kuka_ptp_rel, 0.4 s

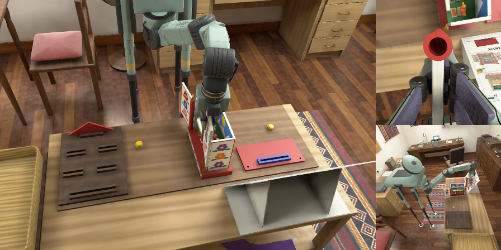R joints -30 121 98 41 63 115 173, 821 86 1093, -12 1 -99, 10 99 0, 7. Torso joints 613. Base. Camera 1439 -100 1782, -66 14 -74, 15 99 5

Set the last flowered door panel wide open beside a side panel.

PTP_REL {A1 -1.72, A2 -0.48, A3 -1.93, A4 1.50, A5 1.14, A6 0.18, A7 -0.20}
GRIP(0.0)
SET_torso({t1 -1.3})
